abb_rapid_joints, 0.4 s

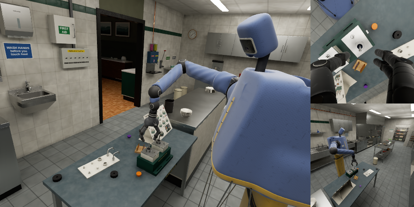R joints 100 46 -118 125 -65 -9 130, 606 -214 242, 6 6 -100, 81 58 8, 69, tips 0 -47 176, 15 45 178, -15 45 178. Torso joints 915. Base. Camera 250 842 921, 28 -90 -34, -94 -32 8
MoveAbsJ [100.1,45.8,-117.7,125.5,-65.5,-8.6,130.5], vmax, fine, tool0;
g_MoveTo 68.7;
Set_thumb [0.0,-46.6,176.4];
Set_index [15.2,44.5,177.9];
Set_middle [-15.2,44.7,177.8];
Set_torso [914.7];
Set_base [0.0,0.0,0.0];

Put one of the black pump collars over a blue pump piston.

MoveAbsJ [99.0,38.2,-119.5,114.6,-62.9,-5.6,98.0], vmax, fine, tool0;
g_MoveTo 70.4;
Set_thumb [0.0,-47.3,176.4];
Set_index [15.2,45.3,177.8];
Set_middle [-15.2,45.7,177.5];
Set_torso [916.1];
Set_base [-0.1,0.0,0.0];
